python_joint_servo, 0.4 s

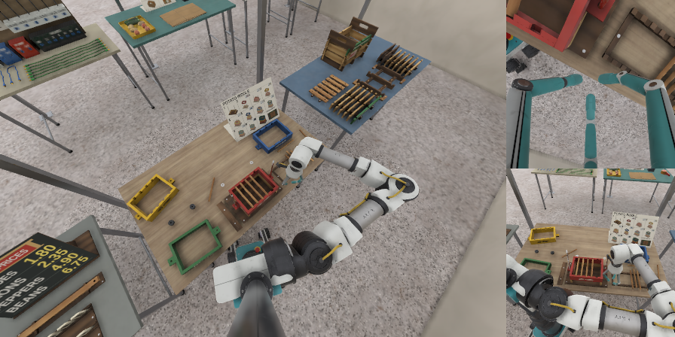R joints 116 78 -114 123 -90 86 -73, 390 -316 143, 3 -4 -100, 45 -89 4, 28, tips 0 -20 200, 18 10 200, -18 10 200. Torso joints 310. Base. Camera 93 -26 1054, 42 -11 -90, -26 -97 -1
arm.servo_j([2.023, 1.353, -1.993, 2.143, -1.579, 1.494, -1.266])
arm.gripper.move(0.028)
arm.move_thumb(0.000, -0.020, 0.200)
arm.move_index(0.018, 0.010, 0.200)
arm.move_middle(-0.018, 0.010, 0.200)
torso.move(0.310)
base.move(0.000, 0.000, 0.000)

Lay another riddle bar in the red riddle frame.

arm.servo_j([1.983, 1.279, -2.025, 1.836, -1.612, 1.435, -1.489])
arm.move_thumb(0.000, -0.021, 0.200)
arm.move_index(0.017, 0.010, 0.200)
arm.move_middle(-0.017, 0.010, 0.200)
base.move(0.000, 0.000, -0.001)
